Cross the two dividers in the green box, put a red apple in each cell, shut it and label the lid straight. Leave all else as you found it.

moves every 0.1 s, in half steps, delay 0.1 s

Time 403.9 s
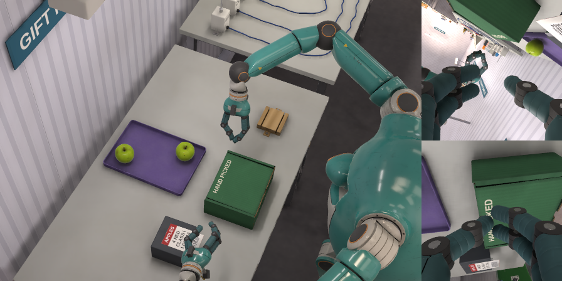C554 R536900546498592461593488466000t500494645i512507647m488507647e606825593 L515905459521516596415551510025t500522645i512480646m488479647e568880371

Rt500515492i500489494m500489494 L511514470518458447500
Rt500518490i500486493m500486493 L510516472518458447500
Rt500510495i500491497m500492497 L509520475518458447500
Rt500503499i500497499m500497499 L509526479518458445500
Rt500498501i500501501m500501501 L508532483520458447500
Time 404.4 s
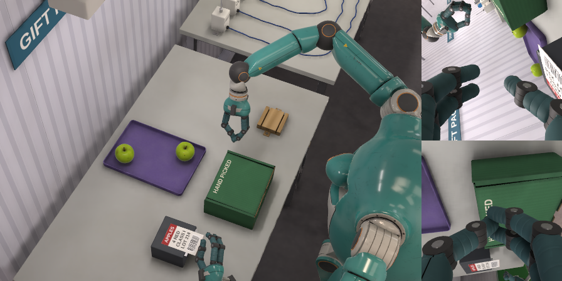C554 R536900546498592461593488466000t500498643i512503645m488504645e606825593 L516909451484499599450586493025t500522645i512480646m488479647e586884358

Rt500499500 L506542489517460448500
L505548495516462452500
L502540500512470464500
L502530500507480475500
L500514500
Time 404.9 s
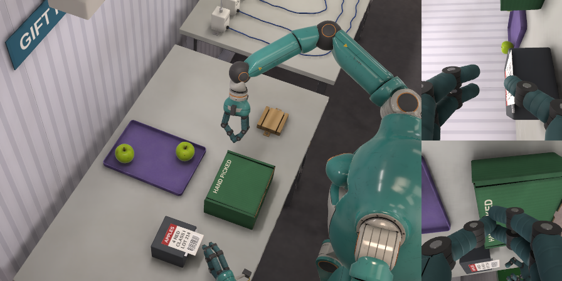C554 R536900546498592461593488466000t500496644i512505646m488505646e606825593 L517919448450499587495600498025t500522645i512480646m488479647e602893356

Ri500498499m500498499 L500506500501498496500
hold
Rt500502500
Rm500499500 L500500502
L492506507t500496499i500502500m500503499
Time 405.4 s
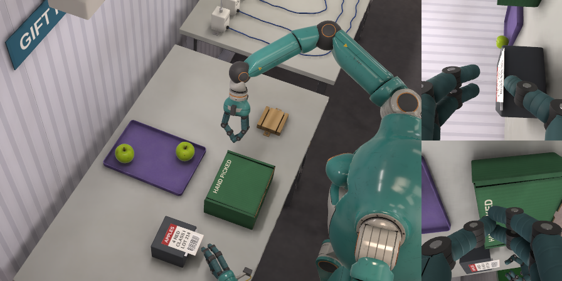C554 R536900546498592461593488466000t500496645i512504646m488504646e606825593 L517921448447500585501600500025t500522645i512480646m488479647e604894357

L483514513t500498500m500502500
L475518519t500496499m500503500
L475518521t500501500i500499500m500499500
L475512521t500501500i500500501m500500501
L477506520
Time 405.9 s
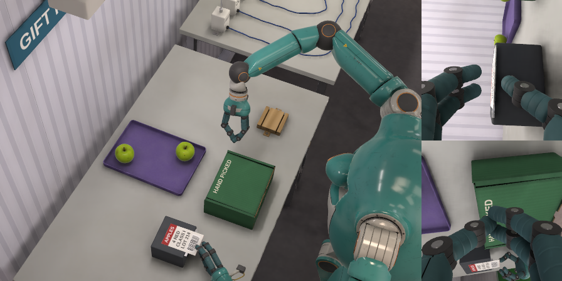C554 R536900546498592461593488466000t500496645i512504646m488505646e606825593 L512925452447500585500600500021t500519645i512481646m488481646e599897361

L480502518
L482502517
Lm500500499
L497500503
hold
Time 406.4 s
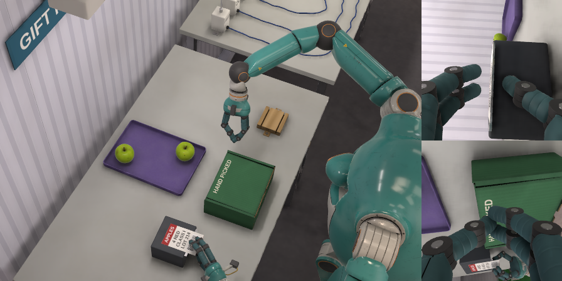C554 R536900546498592461593488466000t500496645i512504646m488505646e606825593 L507926456447500585500600500022t500520645i512481647m488481646e594899365

Lt500496500i500506499m500505500
Lm500504500
Lm500504500
Lt500496500i500505500m500505500
Lt500496500i500504500
Li500504500m500505500
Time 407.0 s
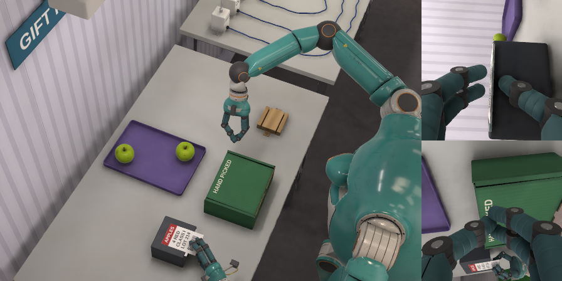C554 R536900546498592461593488466000t500496645i512504646m488505646e606825593 L507926456447500585500600500011t500515645i512488646m488486647e594899365

Lt500496500i500505500m500505500
Lt500496500i500505500m500505500
Li500505500m500505500
Lt500496501i500501500m500505500
Lt500496501m500500499
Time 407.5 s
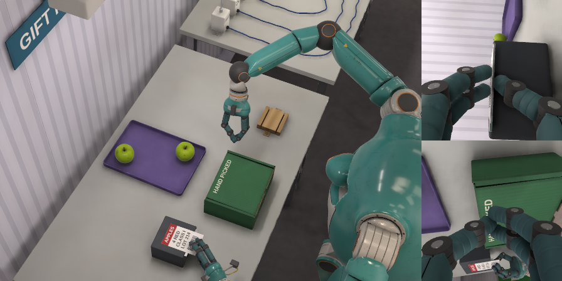C554 R536900546498592461593488466000t500496645i512504646m488505646e606825593 L507925456447500585500600500000t500510645i512493647m488492647e594899365

Lt500496500m500499499
Lt500498498i500504498m500504498
Lt500494496i500508497m500509497
Lt500491495i500510496m500511496
Lm500509497
Li500508497
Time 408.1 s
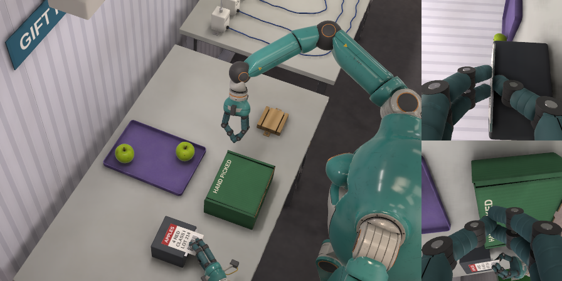C554 R536900546498592461593488466000t500496645i512504646m488505646e606825593 L507925456447500585500600500000t500508645i512494646m488494646e594899365

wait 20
Lt500492496m500509496
hold
hold
hold
hold
hold
hold
hold
L500500498
L498488500503500503500
L498476502505500503500
L495464503507500504500
L495452503507500506500
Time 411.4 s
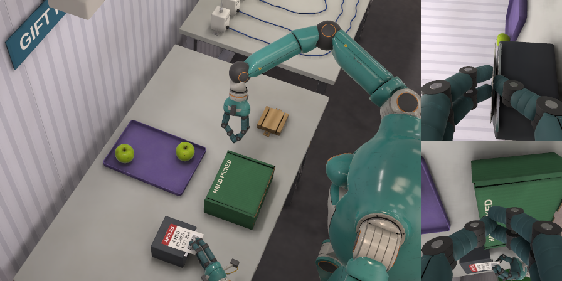C554 R536900546498592461593488466000t500496645i512504646m488505646e606825593 L507923456446498584500600502000t500510646i512496646m488496646e594899364

L499434504507500506500i500504498m500504498
L505420503507502506500t500485493i500503498m500503499
L509428504503500503500t500487494i500505498m500504499
L512440511504500501500m500505498
L524452532504500501500m500506498
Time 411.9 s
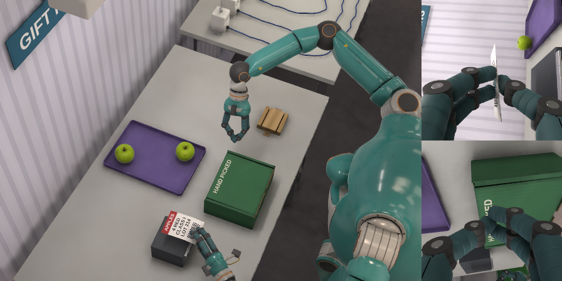C554 R536900546498592461593488466000t500496645i512504646m488505646e606825593 L508905458447492584496600507000t500511646i512498645m488498645e594895361

L540464554m500506497
L550480570500500498500
L555496577
L556502582498502498500
L556502582499502496500
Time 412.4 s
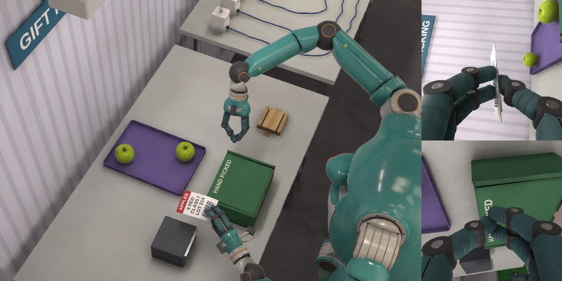C554 R536900546498592461593488466000t500496645i512504646m488505646e606825593 L520899474447492584497600508000t500511646i512498645m488499644e596901365

L556502582499500496500
L558502582499500496500
L556502582
L556502582498502498500t500489495i500507497
L555502579497502495500
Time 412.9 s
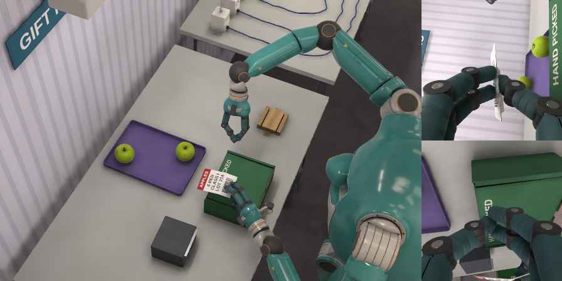C554 R536900546498592461593488466000t500496645i512504646m488505646e606825593 L535899497447494584500600507000t500511646i512498645m488499644e600915381

L550500572
L537502555
L526502538
L514502519500500498500
hold
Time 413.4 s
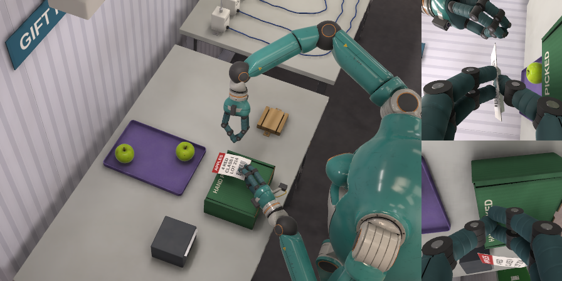C554 R536900546498592461593488466000t500496645i512504646m488505646e606825593 L545900512447496585502600506000t500511646i512498645m488499644e604924397

hold
hold
hold
hold
hold
hold
hold
Lm500507497
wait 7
Lt500490496
hold
hold
hold
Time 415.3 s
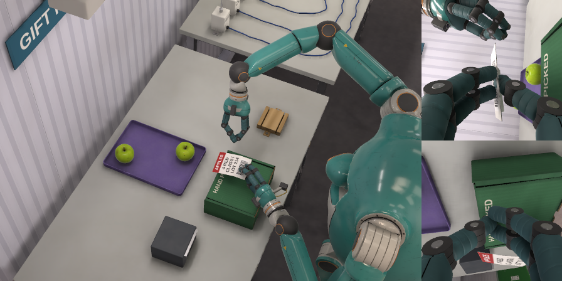C554 R536900546498592461593488466000t500496645i512504646m488505646e606825593 L545900512447496585503600506000t500511646i512498645m488499644e605924398

hold
hold
hold
hold
hold
hold
hold
hold
hold
hold
hold
hold
Li500507496m500508496
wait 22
Li500506497m500509495
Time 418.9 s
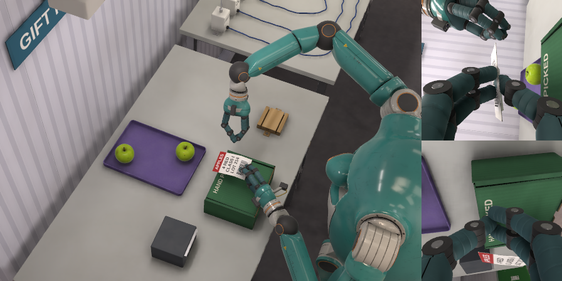C554 R536900546498592461593488466000t500496645i512504646m488505646e606825593 L545900512447496585503600506000t500511646i512498644m488499644e605924398

hold
hold
hold
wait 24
R498504483 L502504498491502496500
R495510464 L505508497482504490500
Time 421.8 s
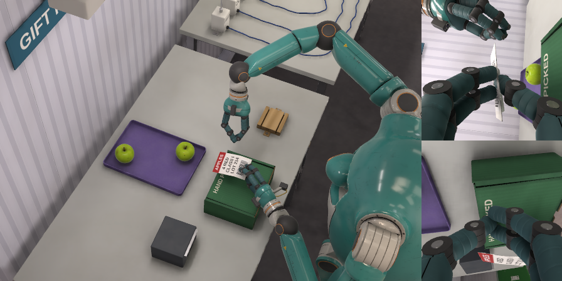C554 R536900546498592461593488466000t500496645i512504646m488505646e606825593 L545900512447496585503600506000t500511646i512498644m488500644e605924398

R494518441 L507512495477506485500e438472476
R493522427500502500500e468498467 L510518494476506480500
R492526425 L511522494479504475500
R491526428 L511522494484504472500
R491532437 L513528495487502477500
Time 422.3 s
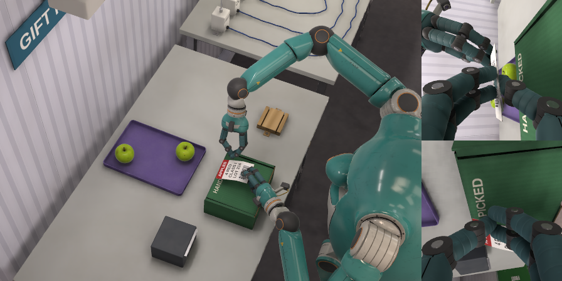C554 R535905530497592461593488465000t500496645i512504646m488505646e599825586 L547904511452520586518597487000t500511646i512498644m488500644e592918393

R489532445 L513526495493500486500
R489528455 L513524495496500491500
R493524464 L513522497
R498524479 L504512499497500493500
R499526494 L496504501496500489500
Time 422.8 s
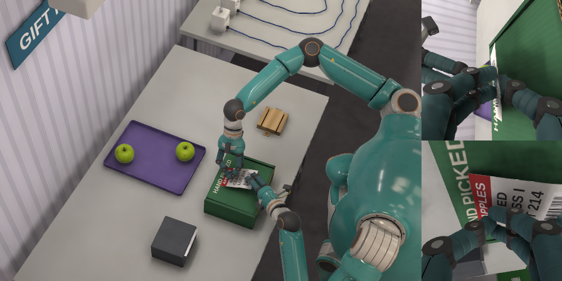C554 R533913516497592461593488465000t500496645i512504646m488505646e592830577 L551911510457532584531593480000t500511646i512498644m488500644e591918392

R500526502 L491498504495500487500
R502524502 L491498504494500489500
R502522500 L496498501497500493500
R500526500m500498499
R502524502
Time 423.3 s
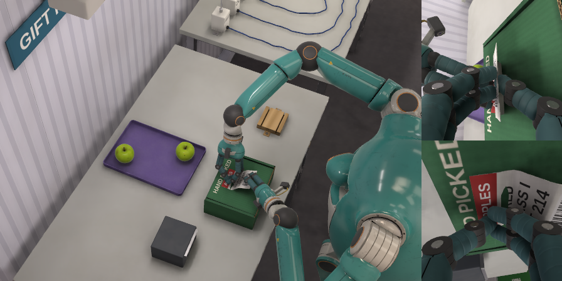C554 R532917515497592460593488465000t500496645i512503644m488505646e591833576 L550912510460539583539589477000t500511646i512498644m488499644e587916394

Ri500501502
Rt500508496i500496500m500493497 L498500502
R503522503t500515492i500491498m500488494
Rt500517490i500489497m500487493
hold
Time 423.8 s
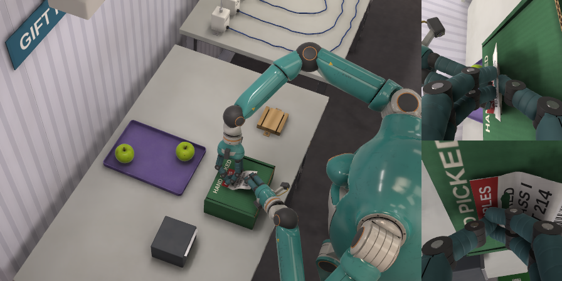C554 R532918515497592461593488465000t500497644i512501643m488503646e591833576 L550912510460539583540589477000t500511646i512498644m488499644e587916394

hold
hold
hold
L495498503
hold
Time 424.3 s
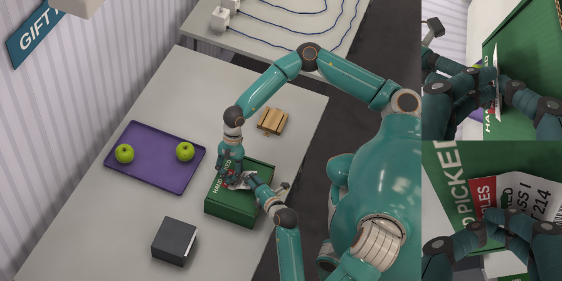C554 R532918515497592461593488465000t500498644i512501642m488502645e591833576 L550912510460539583540589477000t500511646i512498644m488499644e587916394

Rt500513493i500493499m500490496
Rt500506497i500498501m500496498
Rt500499500i500503503m500501500
Rt500499500i500504503m500501500
Rm500501500 Lt500495498i500503499m500505498
Rt500506497i500499502m500495498 Lt500501500i500501500m500501500
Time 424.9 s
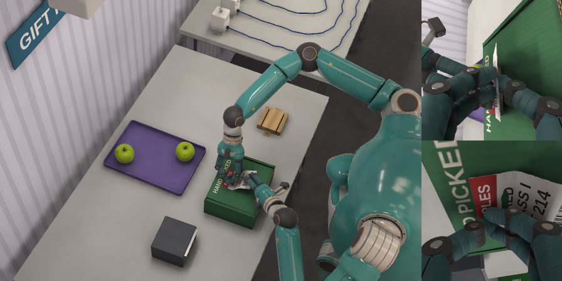C554 R532918515497592461593488465000t500496644i512501642m488504646e591833576 L550912510460539583540589477000t500511646i512498644m488499644e586916394

Rt500513493i500493499m500490495 Lt500502500i500498500m500498500
Rt500516491i500491498m500487494 Lt500503500i500497500m500497500
Ri500491498 Lt500503500i500495500m500496500
Lt500505500i500492501m500492501
Rt500515492i500491498 Lt500504499i500492501m500491501
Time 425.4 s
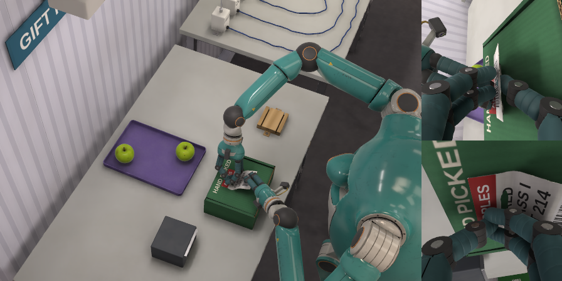C554 R532918514497592461593488465000t500498643i512501642m488502645e591833576 L550912510460539583540589477001t500514646i512496644m488497644e586916394

Li500493502m500492502
Lt500501499
Lt500500499m500497501
Rt500509495i500496500m500494497 L500500498502500498500t500499499m500498501
Rt500502499i500501503m500499500 L509500496507502497500t500498499i500499500
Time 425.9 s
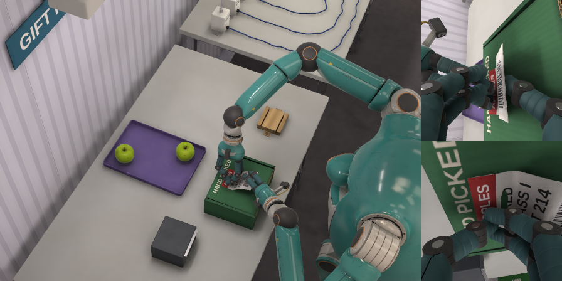C554 R532918514497592461593488465000t500499643i512501642m488502645e591833576 L550912510460539583540589477014t500518645i512487646m488488646e586916394

Rt500498501i500504504m500502501 L516500491511502498500
Rt500499500 L521498490515502499500
Rt500503498i500500502m500498499 L524496491515504499500t500495499
Rt500510495i500495500m500492496 L527494489515504499500t500494499
Rt500516491i500491498m500488494 L526496491515504499500
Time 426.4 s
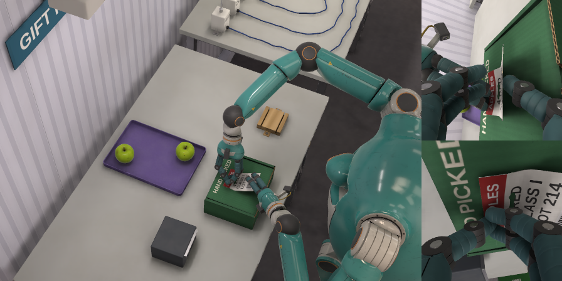C554 R532918515497592461593488465000t500496644i512501642m488504646e591833576 L553912509462532587540590485016t500519646i512486646m488486647e593917390

L522498492513502499500t500495499
L514500493508502500500
Rt500515492i500492499m500489495 L505500497t500499499
L500500500502500500500
Lt500501500
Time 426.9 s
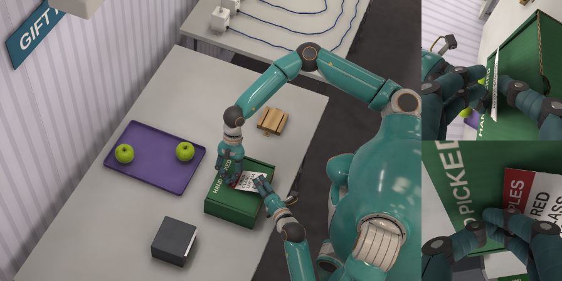C554 R532918515496592461593489465000t500498643i512499641m488502645e591833576 L559911507464524590540591492010t500513645i512486646m488486647e599918385

Rm500489494 Lt500502500
hold
R503514503t500511494i500496500m500493496 Lt500502501i500505500m500505500
R503502503t500505497i500501502m500498498 Lt500502501
R503488505500500500500t500503498i500503502m500500499 Lm500505500
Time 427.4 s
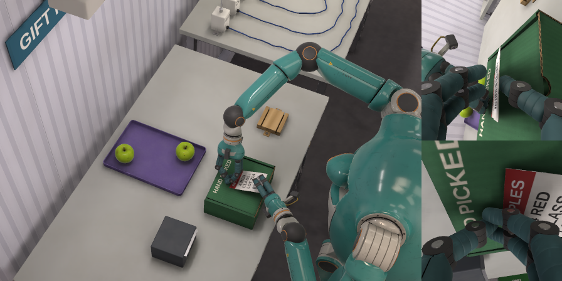C554 R532918515497592461593489465000t500498644i512499642m488501645e591833576 L559911507463523590540591493011t500515645i512487647m488487647e600918385

R500472508502500502500t500496500i500509503m500505501 Li500505500m500505500
R497460516503500507500t500488501i500514503m500511502 Li500505500m500505500
R495462525504500511500t500485502i500515503m500513502 Li500502500m500502500
R494470529503500513500t500488501m500510501 L498498502498500502500t500496499i500501499m500502499
R494476527504500511500t500495500 L491486502492502509500t500493498i500503498m500503498
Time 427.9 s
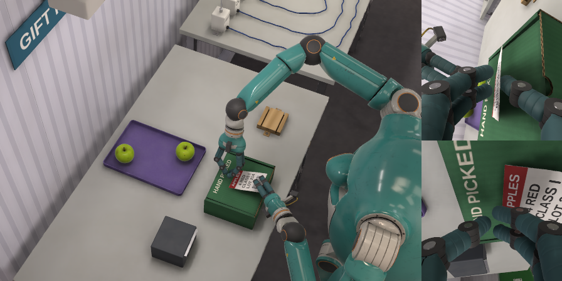C554 R532910518492593463593494465006t500488645i512511646m488511647e594827579 L558911507463523590540591493005t500516645i512494647m488494647e599918386

R496486518503500507500t500499500i500502500 L483476504489504514500t500489496i500506497m500506497
L476476507490502516500m500505497
Ri500499500 L471484510495502515500t500493497i500506498m500506497
Rm500499500 L469492512498500510500
R500502500t500501500 L476498509501500506500
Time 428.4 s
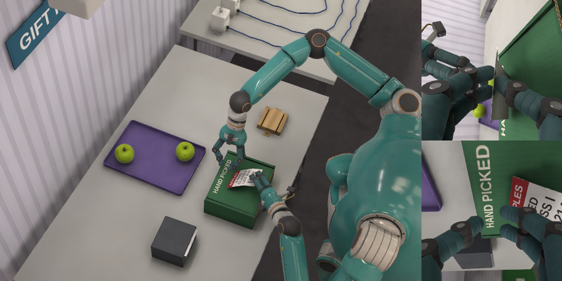C554 R530907522487593465594500465016t500483645i512516647m488516647e596824581 L553905509462525589529595486000t500511644i512496645m488496645e590915387

Ri500499500
L498502502t500493497
Lm500505498
hold
hold
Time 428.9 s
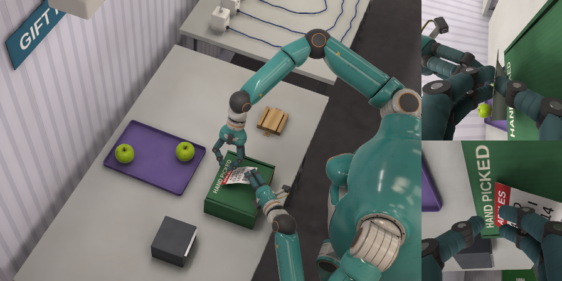C554 R530907522487593465594500465014t500484645i512515647m488515647e596824581 L550905510462524589526596486000t500510644i512497645m488497645e588914389

hold
R500504500 L502504498
L504504499
hold
hold
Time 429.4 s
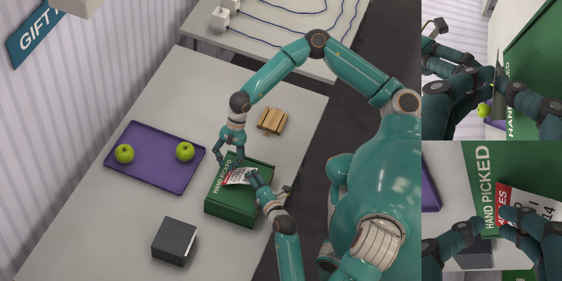C554 R530907522487593465594500465014t500484645i512515647m488515647e596824581 L550905510462524589526596486000t500510644i512497645m488497645e589914388

L500510502503498495500
R498502498 L502518502509494488500
R499512487 L506520501507494487500
R499522475 L509522498502498490500
R500526469 L509522496500500492500
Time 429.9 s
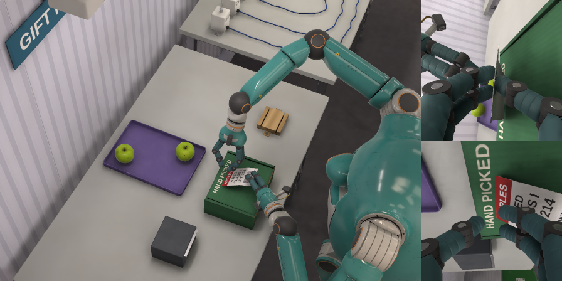C554 R530908521487593465594500465014t500484645i512515647m488515647e596825581 L551908510460523589532594491000t500510644i512497645m488497645e593917389

R500526471 L509520496498500491500
R500526482 L504510501496500491500
R501526494 L497502503496500491500
R502526500 L493498503496500489500
R502524500 L494500501496500489500
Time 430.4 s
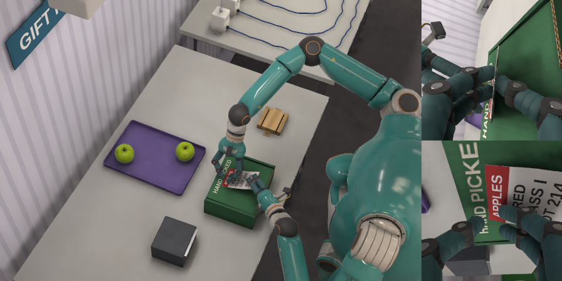C554 R530915516487593465594500465014t500484645i512515647m488515647e592828577 L552912510462527588540591489000t500510644i512497645m488497645e594917389

R500518500
R500520500
hold
Ri500505503 Li500506497
Ri500507504 L498500502
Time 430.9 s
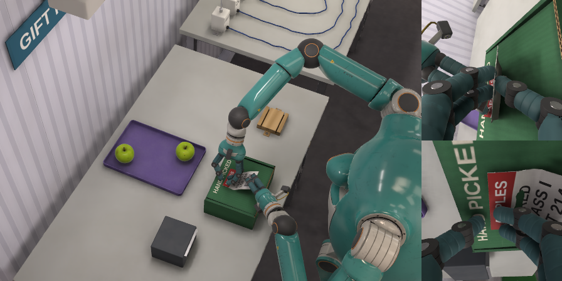C554 R530918515487592464594500465012t500484645i512510643m488515647e592830576 L552912510464531588544589487000t500510644i512497645m488497645e591917390

Ri500509505
Ri500510505
Ri500511506
Ri500512506
Ri500513506
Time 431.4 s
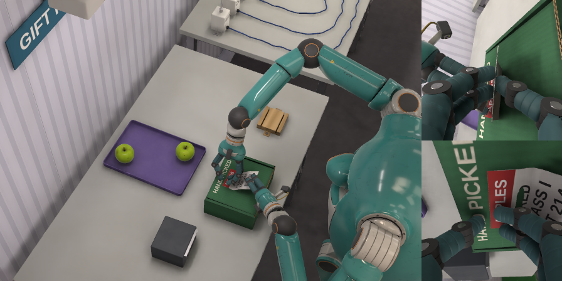C554 R530918515487593464594500465012t500484645i512510644m488515647e592830576 L552912510464531588544589487000t500510644i512497645m488497645e591917390

Ri500514506
Ri500515507
Ri500516507 L498498502
Ri500517507 L495498503
hold
Ri500518506
R504518501i500519506
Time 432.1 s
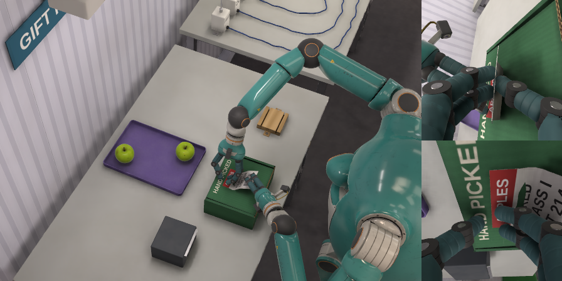C554 R530917516486593465594500465012t500484645i512511645m488515647e592829576 L551912510464531588544589487000t500510644i512497645m488497645e591916390

hold
Ri500520506 Lt500497499i500503499m500502499
Ri500521507 Lt500499500i500501500m500501500
Lt500502500i500498500m500499500
Ri500522507 Lt500503500i500497500m500497500
Ri500522506 Lt500504500i500496500m500496500
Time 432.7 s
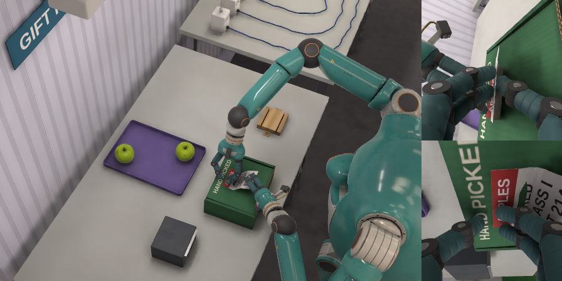C554 R530917516486593465594500465013t500484645i512512646m488515647e592829576 L551912510464531588544589487000t500511644i512497645m488496645e591916390

Ri500523506
Lt500503500
Ri500523506
Ri500522505 L502500498t500502500
Ri500521505 L511498494502500500500
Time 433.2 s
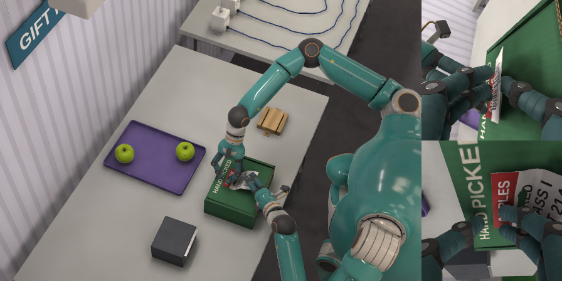C554 R530917516486593465594500465015t500484645i512515647m488515647e592829577 L551912510464531588544589487005t500515644i512493645m488492645e591916390

L518498492503500503500
L520498492505502503500i500498500m500498500
Ri500520505 L520500492505502503500t500499501i500494501m500495501
L520498492505500503500t500498501m500494501
Ri500519505 L518498492503500503500t500499501i500495501
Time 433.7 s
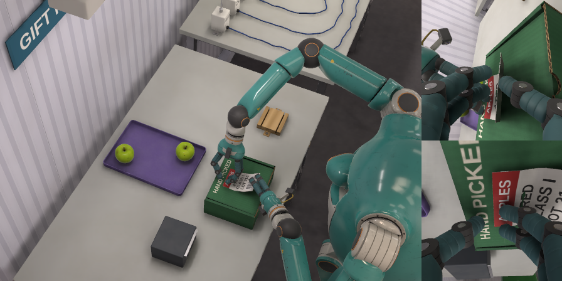C554 R530917516486592465594500465015t500484645i512516647m488515647e592829577 L556911508464527589542590490008t500516644i512491645m488491646e596917388

L518500492503502503500
L513500495503502503500
hold
L500500500i500499500
Ri500518505
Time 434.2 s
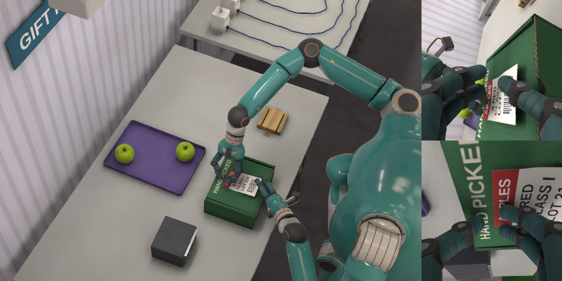C554 R530917516486593465594500465015t500484645i512516647m488515647e592829577 L560911507464523590540591492012t500515645i512486646m488486647e601918385

Lt500500501
hold
hold
hold
Ri500517505 L498502498
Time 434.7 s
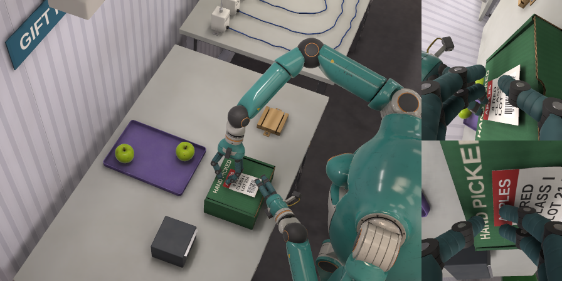C554 R530917516486593465594500465015t500484645i512516647m488515647e592829577 L560911507464523590540591492012t500515646i512486646m488486647e601918385

hold
hold
hold
R506504499i500517505 L495494487505502507500
R509490498e502480498 L488486469509506514500
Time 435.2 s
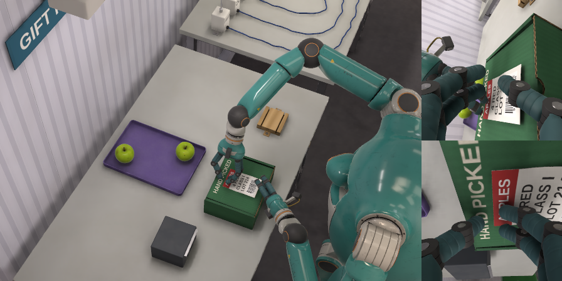C554 R530917516486593465594500465015t500484645i512516647m488515647e592829577 L560911506464523590540591492012t500515646i512486646m488486647e601918385

R523484491e508470502 L482480451514510521500
R538484484i500501500 L478478440515512524500t500504500i500496500m500496500
R545494483i500488496 L472482431513512523500t500512500i500488500m500487500
R542510485i500485495 L465486423510512519500t500516500i500484500m500484500
R527520489i500488496 L459492415508512512500
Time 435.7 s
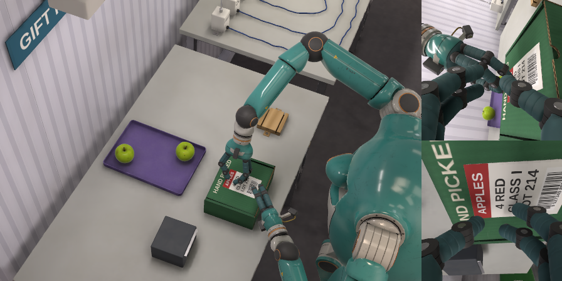C554 R537914513486593465594500465020t500484645i512527651m488515647e594822577 L555906493469507595522598500020t500519646i512482646m488482647e597903367

R509522496 L454494410505510507500i500493500
R502522500 L452494408505510505500
R500518502 L452494408505510505500e489412467
Ri500499500 L454496410505508505500e495428476
L457498417505508505500e495444485
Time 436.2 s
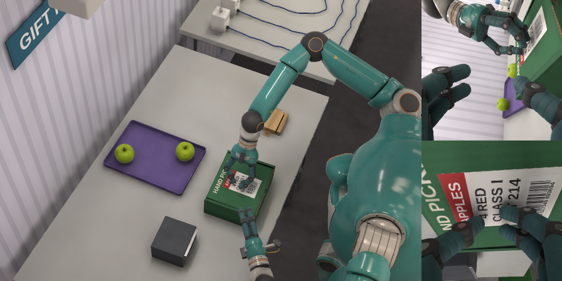C554 R540917512486593465594500465015t500484645i512516646m488515647e594823577 L543903469478500598514599503045t500532646i512470646m488470647e590874352

R498512502 L466496438503506503500
R498510502 L478498460502504502500
R498498502i500500502 L488500481
R502484500
R517480496
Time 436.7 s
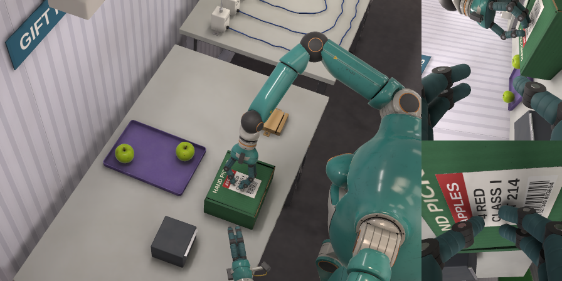C554 R540917512487593465594500465014t500484645i512515646m488515647e593823577 L536902453483497599511599505045t500532646i512470646m488470647e589865350

R533484489
R540498484i500500499
R536508483
R523518491
R507522497
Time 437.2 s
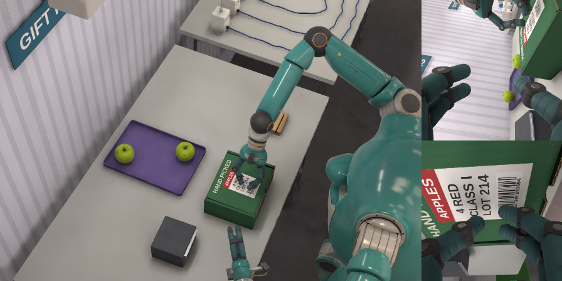C554 R548915509487593465594500465014t500484645i512515647m488515647e595817576 L536902454483497598511599505045t500532646i512470646m488470647e589865350

R502520500
R500514500
R500512500i500500501
hold
hold
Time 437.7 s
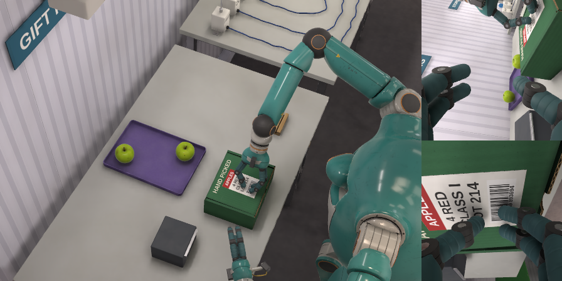C554 R549918508487593465594500465014t500484645i512514645m488515647e595818576 L536902454483497598511599505045t500532646i512470646m488470647e589865350

R498508502i500501502
R498494502i500502503
R499476504t500495500i500507503m500505500
R503452513t500487500i500516501m500513500
R506440528t500485500i500515499m500515500
R514452556t500489500i500510499
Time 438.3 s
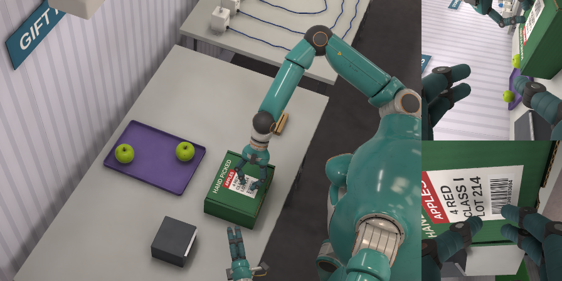C554 R549912510487593465594500465023t500479645i512520648m488519647e597815578 L536902454483497598511599505045t500532646i512470646m488470647e589865350

R519468582
R520476596
R522478599
R524480599
R522482597e570502548
